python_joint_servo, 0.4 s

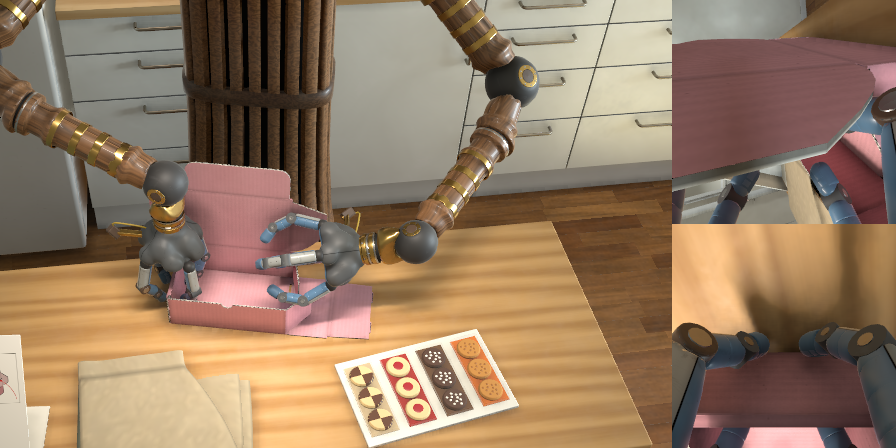R joints 36 71 -113 102 65 -73 -59, 585 -91 885, 0 -1 -100, -69 72 0, 43, tips 0 -32 179, 32 0 179, -1 31 179, -32 0 179. L joints 71 52 -108 92 126 -56 -50, 583 103 973, -1 -95 -32, -68 24 -69, 78, tips 0 49 179, 49 0 179, 0 -49 179, -50 1 180. Torso joints 489. Base. Camera 1837 226 2365, -70 0 -71, -5 100 5
right.servo_j([0.624, 1.243, -1.977, 1.788, 1.141, -1.275, -1.032])
right.gripper.move(0.043)
right.move_thumb(0.000, -0.032, 0.179)
right.move_index(0.032, 0.000, 0.179)
right.move_middle(-0.001, 0.031, 0.179)
right.move_ring(-0.032, 0.000, 0.179)
left.servo_j([1.236, 0.910, -1.885, 1.607, 2.204, -0.983, -0.878])
left.gripper.move(0.078)
left.move_thumb(0.000, 0.049, 0.179)
left.move_index(0.049, 0.000, 0.179)
left.move_middle(0.000, -0.049, 0.179)
left.move_ring(-0.050, 0.001, 0.180)
torso.move(0.489)
base.move(0.000, 0.000, 0.000)

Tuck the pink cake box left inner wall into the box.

right.servo_j([0.640, 1.245, -1.983, 1.790, 1.141, -1.271, -1.046])
right.gripper.move(0.042)
right.move_middle(-0.001, 0.030, 0.178)
left.servo_j([1.230, 0.872, -1.876, 1.556, 2.235, -1.025, -0.919])
left.gripper.move(0.086)
left.move_thumb(0.000, 0.057, 0.180)
left.move_index(0.048, 0.000, 0.179)
left.move_ring(-0.059, 0.009, 0.180)
torso.move(0.488)
